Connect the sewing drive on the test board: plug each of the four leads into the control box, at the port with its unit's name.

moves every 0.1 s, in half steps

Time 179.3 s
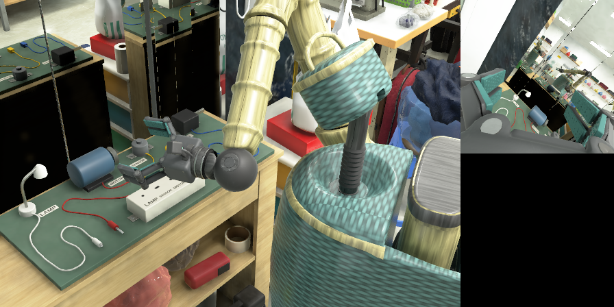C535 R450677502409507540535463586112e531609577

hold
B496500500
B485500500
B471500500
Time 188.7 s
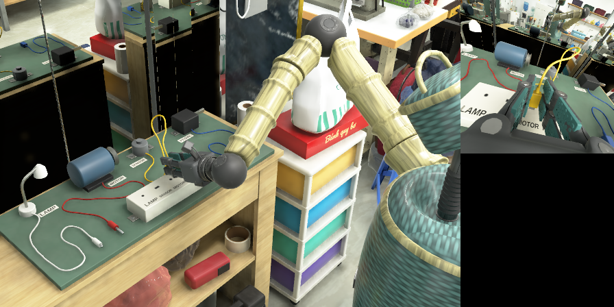C535 R460735567431534564568500573017e564665621

R466502460524500526500
R468504464524500526500
R472506470526500526500
R478510478524500524500
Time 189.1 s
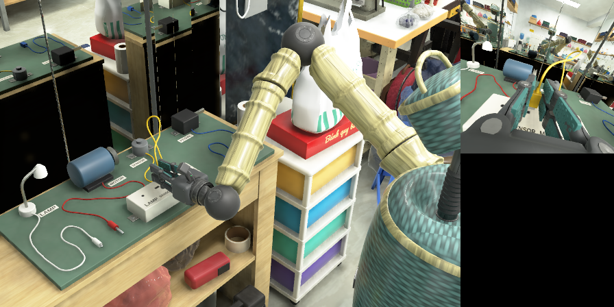C535 R454736560427511568568500573017e548666609

R486510488516500516500
R492508496508500508500
R498504500
hold
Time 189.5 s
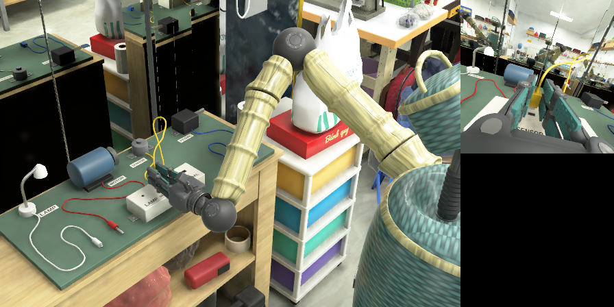C535 R451737559427500568568500573017e542668605

hold
hold
hold
R502508502
R504514504
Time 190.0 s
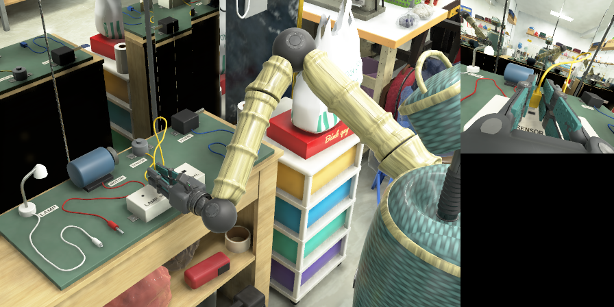C535 R452739559427500568568500573017e542668605

R504512504
R502508500
R500506498
R500508500
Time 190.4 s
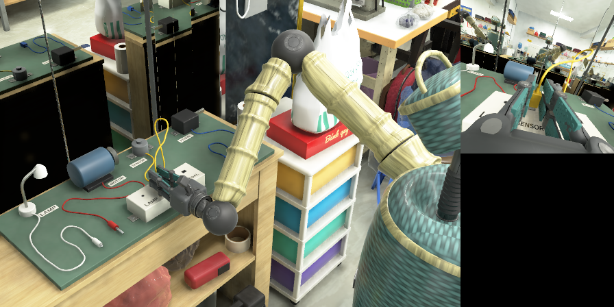C535 R452740559427500568568500573017e541670605

R500508500
R500510500
R500512500
R500512500
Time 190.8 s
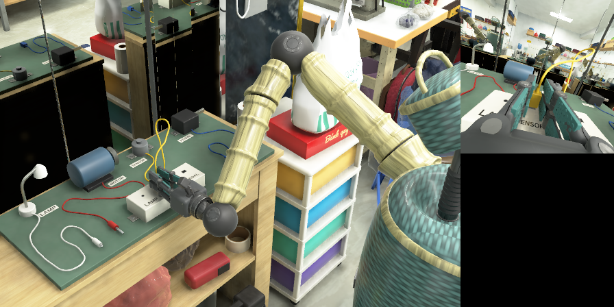C535 R452741559427499568568500573017e540671605

R500512500
hold
hold
R500514500
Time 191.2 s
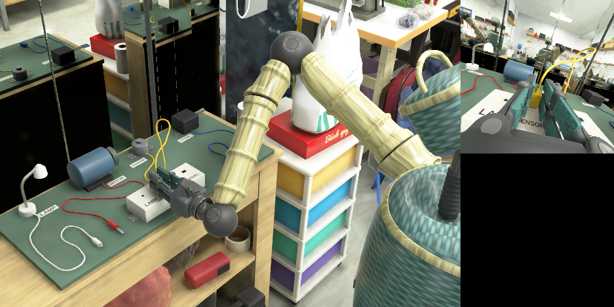C535 R452741559427499568568500573017e540671605

R500516500
R500520500
R500520500
R500518500
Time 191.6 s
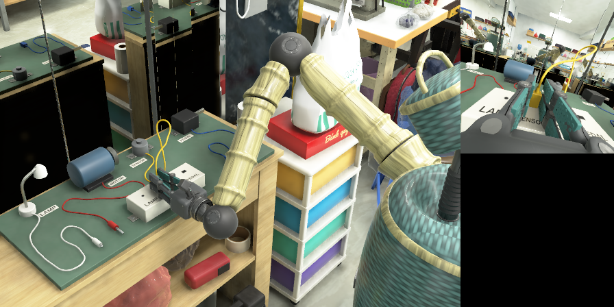C535 R452743559427499568568500573017e539672605

R500520500
hold
hold
R498512500
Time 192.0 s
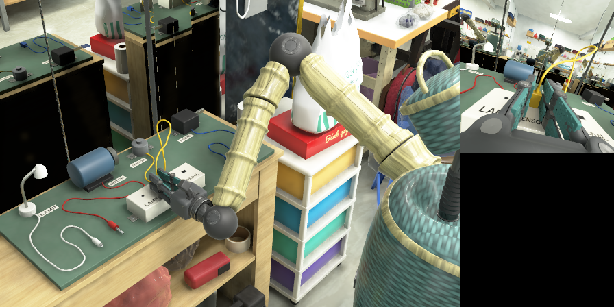C535 R452743559427498568568500573017e539672605

R498504500
R500500500
R500498500
hold
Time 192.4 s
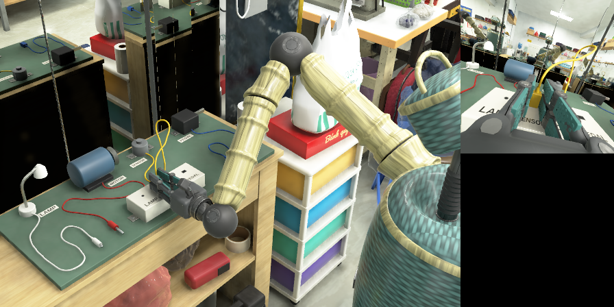C535 R452743559427500568568500573017e540672606

R500498498
hold
hold
R500498498500500500515
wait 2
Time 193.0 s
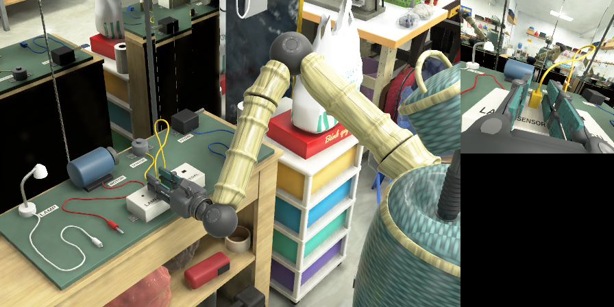C535 R452742559427500568568500573031e540671605

R500500500
hold
hold
R512492488492500494500
R522486478486500486500
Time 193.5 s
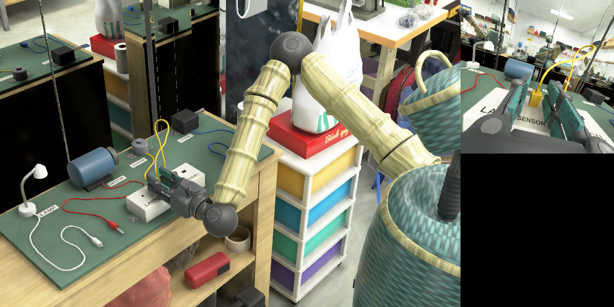C535 R453742558427503568568500573032e541671606

R526478468480500478500
R522480464476500474500
R506482458474500472500
R490486458474500472500
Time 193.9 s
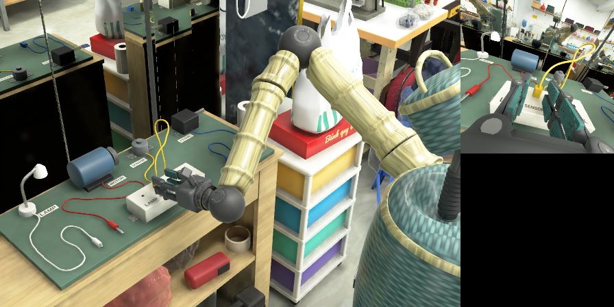C535 R457738551430528566568500573032e546668609

R474492460474500472500
R466496464472500472500
R460498466472500474500
R460500466474500474503
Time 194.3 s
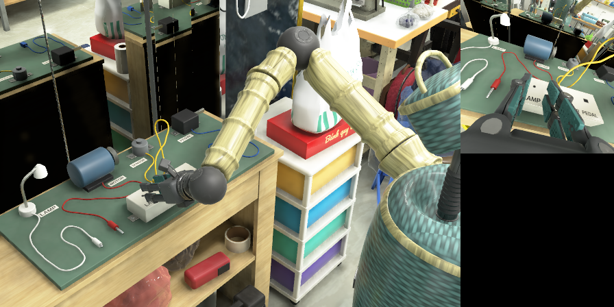C535 R451736542439554557569500573032e544669608

R460502466474500472500
R460500468474498472500
R460502472474498474500
R458508476474500474500
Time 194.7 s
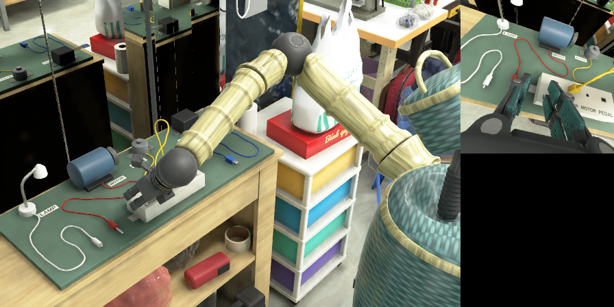C535 R442736535453576545568500573035e539672605

R454514484474500474500
R456520492474500474503
R458524502474500474503
R460528506474500474500
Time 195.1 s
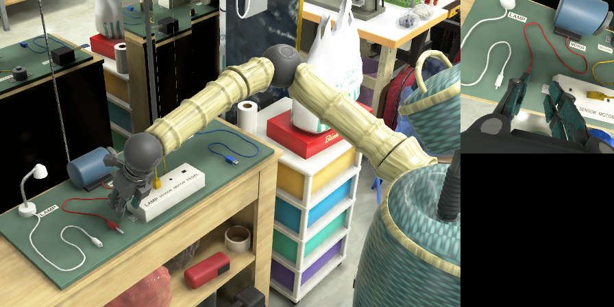C535 R432740533470591528569500573038e533680603

R460530508474498474500
R462530510474498474500
R466526510474500474500
R474520506476500474500
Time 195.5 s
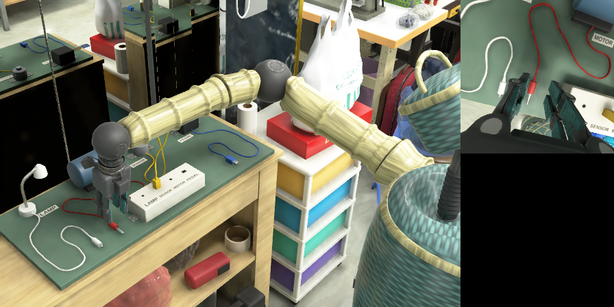C535 R424747535491599509568500573038e527691601

R482514502482500482500
R488508502490500490500
R496504502
hold
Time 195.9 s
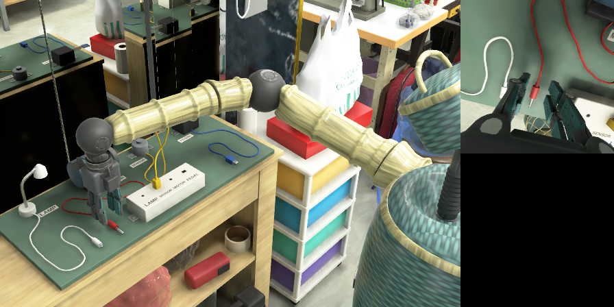C535 R421749536500600500568500573038e523695598

hold
hold
R502518498500506500495
R504534496500508500491
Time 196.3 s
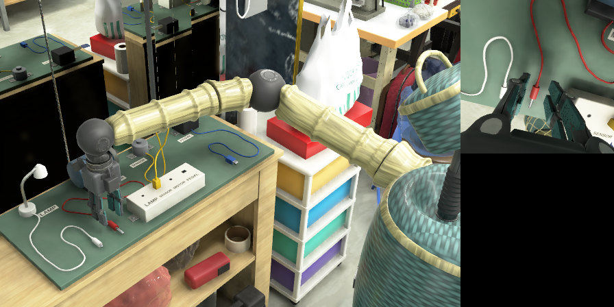C535 R421750536500600500569500572036e523696599

R502536498500506500500e500520506
R502526500e500520506
R502518500
R500512498
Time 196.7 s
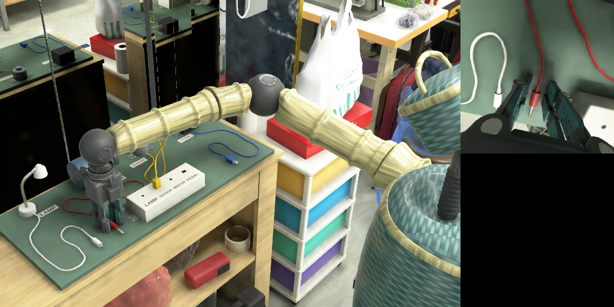C535 R421756536500600500571500570029e523699600

hold
R500508500
R500508500500500500471
hold
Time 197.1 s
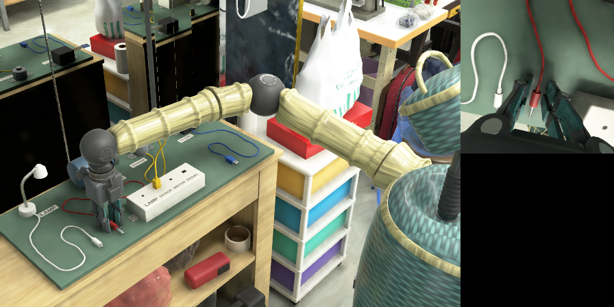C535 R421756535499600499571501570020e523699600

hold
hold
hold
hold
R510486496506500504500
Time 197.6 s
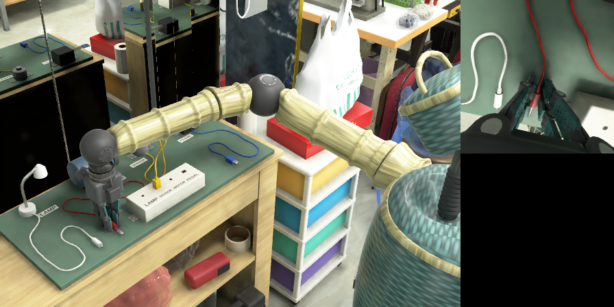C535 R421756535499600499571501570014e523700600

R520466494512498510500
R524446492520498518500
R526440492524500524500
R526440490526500526500
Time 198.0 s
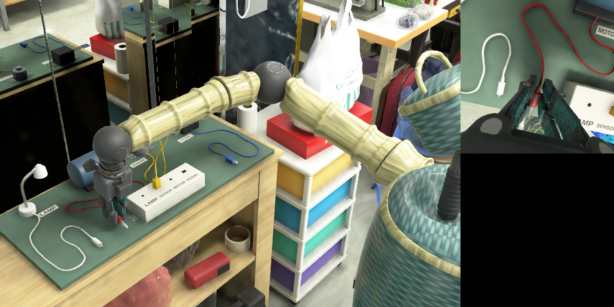C535 R426747534486598513571501571014e528689602

R528440494528500526500
R532444500528500526500e532444506
R538450508526498528500
R546462520526498526500
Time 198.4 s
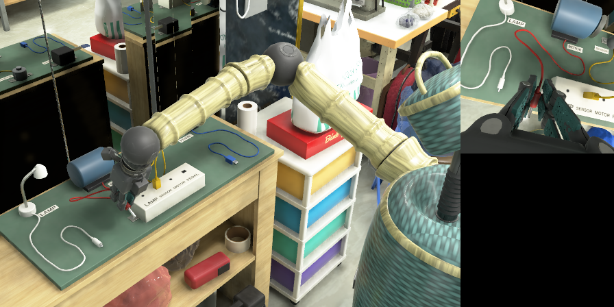C535 R433735534466588532570501571014e535676603

R550472528528500526500
R550484534528500526500
R548492540526500526500
R548496544526500526500
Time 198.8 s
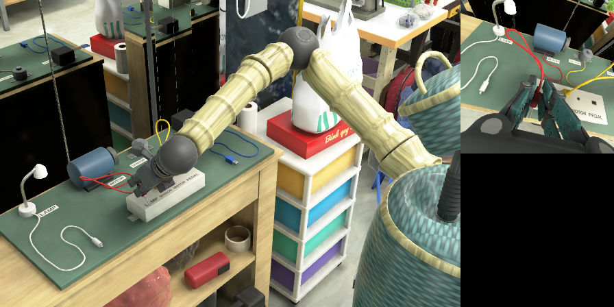C535 R444731542449571548569501572014e545668608

R550498542528500526500
R550498540528500528500e532488520
R550498540528500528500e528494520
R548498544528500526500
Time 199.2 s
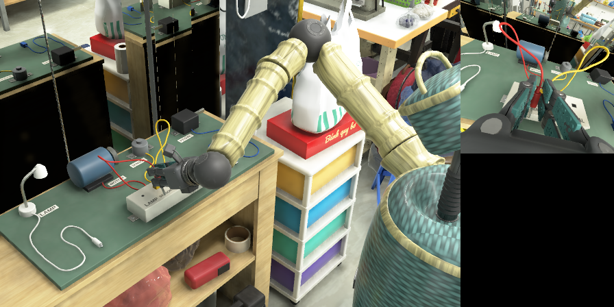C535 R455730551436548560569501573014e553665613

R544498546528500526500
R534502550528502528500
R522508552528502528500
R506510546528500528500
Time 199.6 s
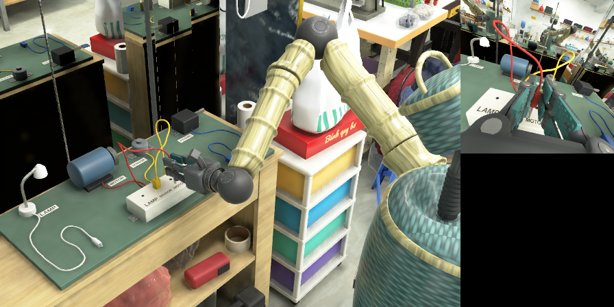C535 R463731562429520567569501573014e557665616

R492510534526500526500
R486508522518500516500
R488506514508500508500
R496502506
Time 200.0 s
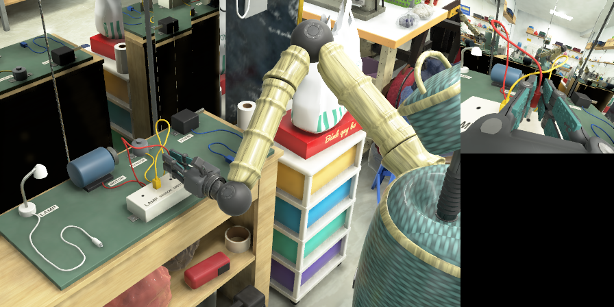C535 R461733568427501568568500573014e555667615

hold
hold
hold
hold
R500504500
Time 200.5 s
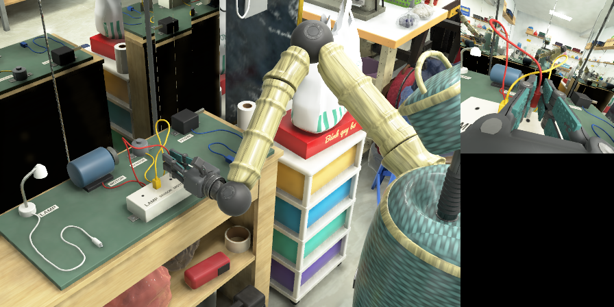C535 R461733568427501568568501573014e554667615

R500508500
R500508500
R500508500
R500508500
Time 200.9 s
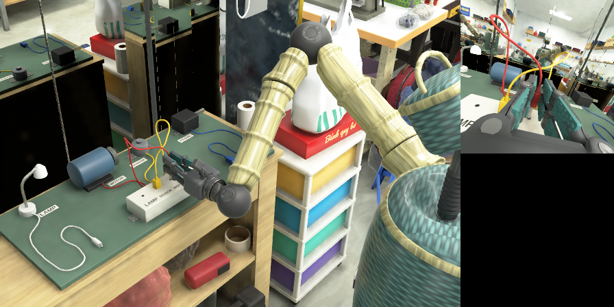C535 R461735568427501568568501573014e554668616

R500508500
R500506500
R500506500
R500508498
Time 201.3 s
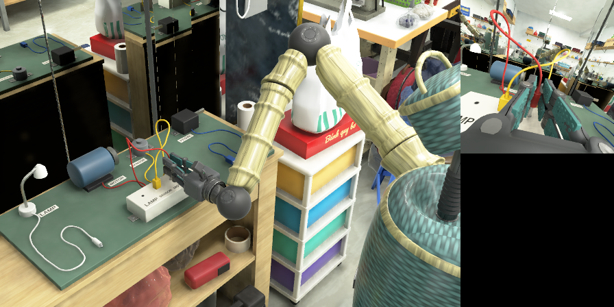C535 R461737569427501568568500573014e553669616

R500508498500500500500
hold
hold
hold
R500506498
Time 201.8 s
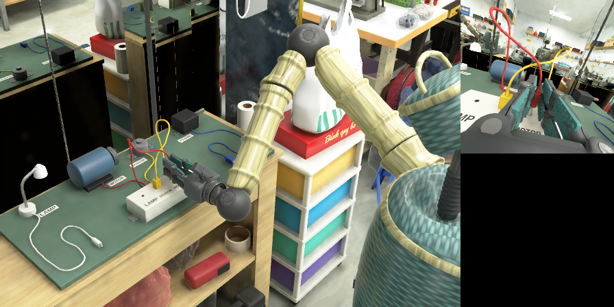C535 R461737569427500568568500573014e552670615

R500512498
R500516498
R500520498
R500520498
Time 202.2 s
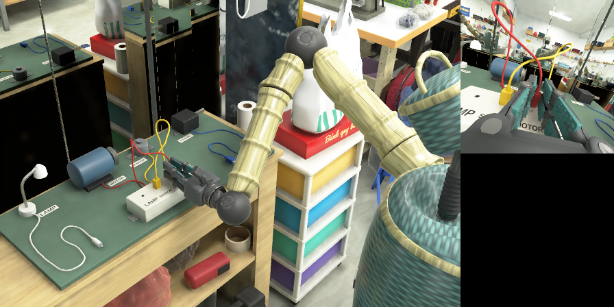C535 R461740569427499568568500573014e551671615

R500520498
R500526498
R500530500
R500526500
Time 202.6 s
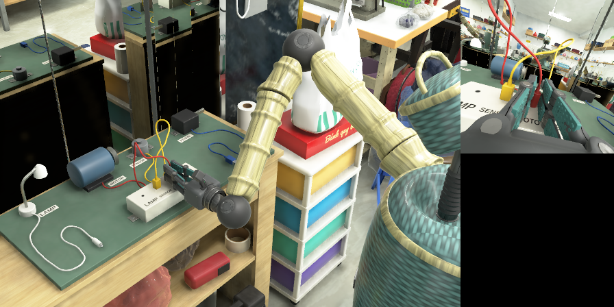C535 R461743569427499568568501573014e549673615

R500520498
R500518498
hold
hold
hold
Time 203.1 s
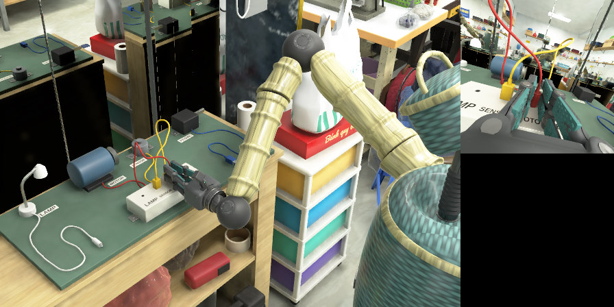C535 R461743569427499569569501573014e549674615

hold
R500510498
R500504498
R500500498
R500498498
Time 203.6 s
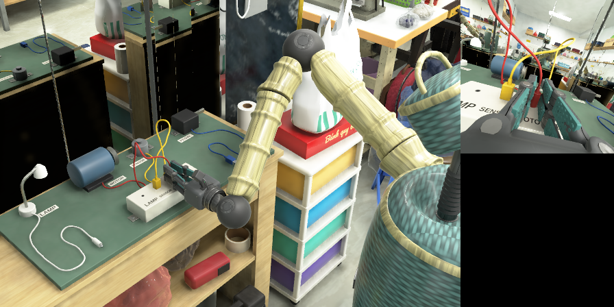C535 R461743569427500568568500573014e549673615

hold
hold
R500498498500500500516
hold
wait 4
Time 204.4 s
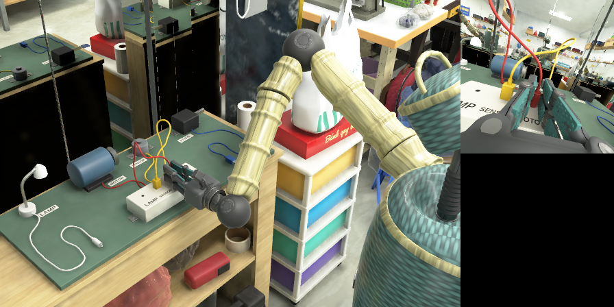C535 R461743569427500568568500573017e550673615

hold
hold
hold
hold
R516488484494500492500
